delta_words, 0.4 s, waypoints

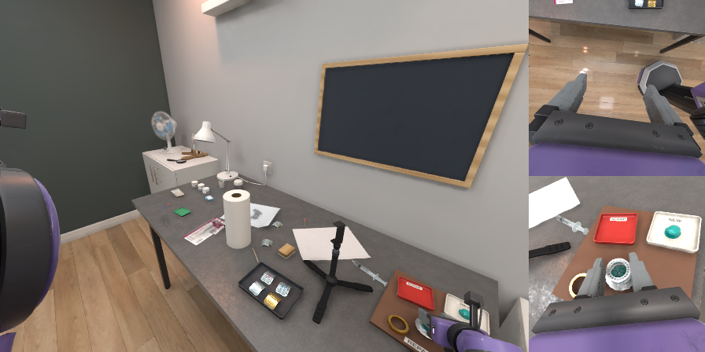R 455 566 381, 23 58 78, 96 0 -28, 40. L -393 193 298, 28 92 27, 64 3 -77, 94. Base. Camera 629, 0 37 93, 100 0 0

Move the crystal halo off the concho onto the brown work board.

R right 9 down 4 near 48 cw 2 close 5 B500500500
